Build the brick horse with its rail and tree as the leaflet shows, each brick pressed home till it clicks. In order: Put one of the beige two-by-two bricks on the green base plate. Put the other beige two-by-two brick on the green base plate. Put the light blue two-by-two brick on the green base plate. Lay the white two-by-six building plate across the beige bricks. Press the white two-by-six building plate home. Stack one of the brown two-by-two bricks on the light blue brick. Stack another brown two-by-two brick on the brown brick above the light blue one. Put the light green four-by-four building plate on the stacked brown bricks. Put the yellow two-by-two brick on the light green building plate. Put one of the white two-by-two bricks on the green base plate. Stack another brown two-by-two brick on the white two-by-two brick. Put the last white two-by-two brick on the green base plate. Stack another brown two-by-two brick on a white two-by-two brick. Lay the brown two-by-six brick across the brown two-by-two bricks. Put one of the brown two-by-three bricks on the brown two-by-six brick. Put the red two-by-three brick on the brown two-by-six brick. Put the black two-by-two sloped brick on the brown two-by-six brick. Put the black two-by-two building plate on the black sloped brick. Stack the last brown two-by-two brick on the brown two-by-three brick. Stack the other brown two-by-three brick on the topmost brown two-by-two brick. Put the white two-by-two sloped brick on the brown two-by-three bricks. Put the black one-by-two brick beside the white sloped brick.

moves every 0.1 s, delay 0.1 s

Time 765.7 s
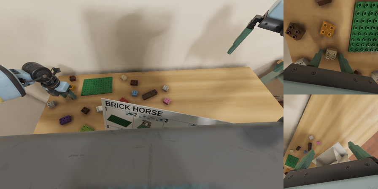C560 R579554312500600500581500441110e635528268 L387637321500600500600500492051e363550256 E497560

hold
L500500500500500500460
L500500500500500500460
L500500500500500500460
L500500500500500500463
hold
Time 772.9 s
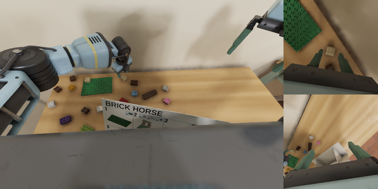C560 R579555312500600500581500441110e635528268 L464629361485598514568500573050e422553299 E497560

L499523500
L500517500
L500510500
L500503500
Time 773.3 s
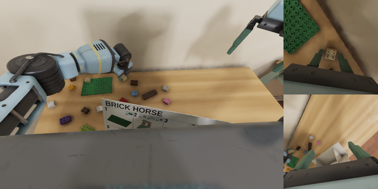C560 R579555312500600500581500441110e635528268 L464638361485598513568500574050e424558298 E497560

hold
hold
L500500500500500500460
L500500500500500500460
L500500500500500500460
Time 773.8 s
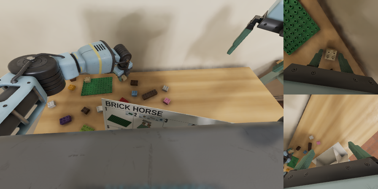C560 R579555312500600500581500441110e635528268 L464638361485598514568500574044e424559298 E497560

L500500500500500500463
hold
hold
L499498500
L495486499500501500500
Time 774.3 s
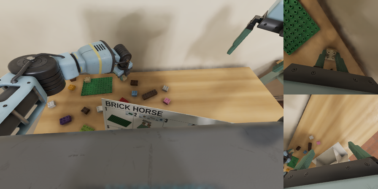C560 R579555312500600500581500441110e635528268 L464638361485598513568500573030e424559298 E497560

L489474499500502500500
L475475498500508500500
L462484497500515500500
L458492497500518500500
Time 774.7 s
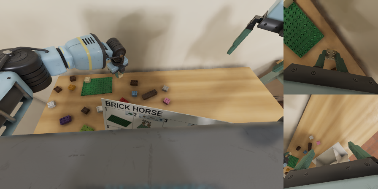C560 R579555312500600500581500441110e634528268 L456629360486598515574500567030e416553298 E497560

L460495497500519500500e463490488
L462498496500519500500
L463499497500518500500
L462501497500518500500
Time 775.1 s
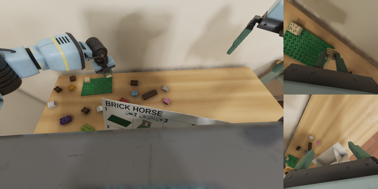C560 R579555312500600500581500441110e634528268 L439627358491598518590500544030e399550292 E497560

L462503497500518500500
L464509497500517500500
L469514497500515500500
L482513498500508501500
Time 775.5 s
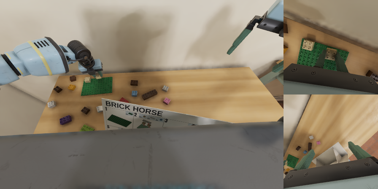C560 R579555312500600500581500441110e635528268 L424630356497598520598499520030e388550285 E497560

L494509499
L500505501
L500501501500500500500
L500500500
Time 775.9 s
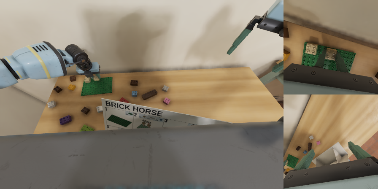C560 R579555312500600500581500441110e634528268 L420633356497598520599500515030e386552283 E497560

hold
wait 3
L500502500499500500500
L501505501
L501505501
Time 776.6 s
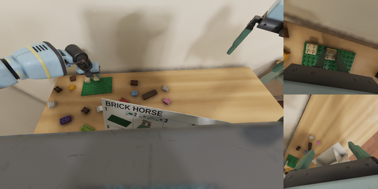C560 R579555312500600500581500441110e635528268 L420633356497598519599500515030e386552283 E497560

L501504500
L500504500
L500505500
L500508500
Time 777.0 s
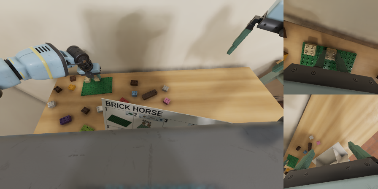C560 R579555312500600500581500441110e635528268 L421635356497598519599500515030e387553284 E497560

L500511500
L500511500
hold
L500506500
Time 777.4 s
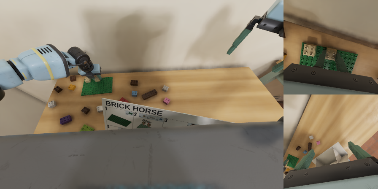C560 R579555313500600500581500441110e634528268 L421637357497598519599500515030e387554284 E497560

L500503500
L500502499
hold
hold
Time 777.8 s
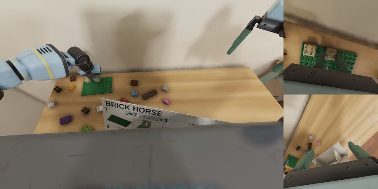C560 R579555312500600500581500441110e635528268 L421636356497598519599500515030e387554284 E497560

L500502500499501500520
hold
hold
hold
L501497499
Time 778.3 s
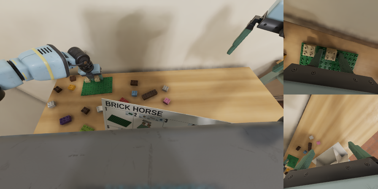C560 R579555312500600500581500441110e635528268 L421637356497598519599500514050e387554284 E497560

L504486498
L510475496
L525474489498501500500
L540481482496503500500
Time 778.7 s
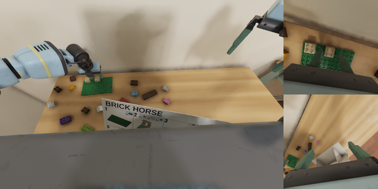C560 R579555312500600500581500441110e635528268 L423631355497598519599500515050e386551283 E497560

L548489479496504500500e514491511
L549494478496504499500
L550497478495504499500
L550497478495504500500
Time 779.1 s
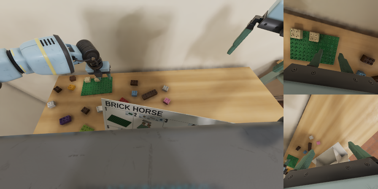C560 R579554312500600500581499441110e634528268 L442625347498599514600500510050e391547287 E497560

L550498478495504500500
L550498478495504499500
L549498478495504500500
L548500479495504500500
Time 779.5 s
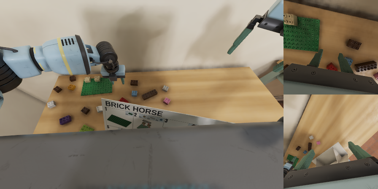C560 R579554312500600500581500441110e634528268 L463624339500600507600500504050e402548293 E497560

L542507482496503500500
L533513485497503500500e527507507
L518513492
L506509498
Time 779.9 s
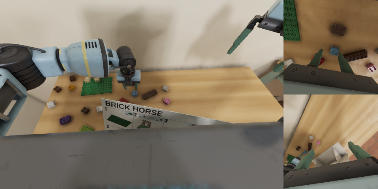C560 R579554312500600500581500441110e634528268 L482627331499600501600501499050e416551298 E497560

hold
hold
L500500500
hold
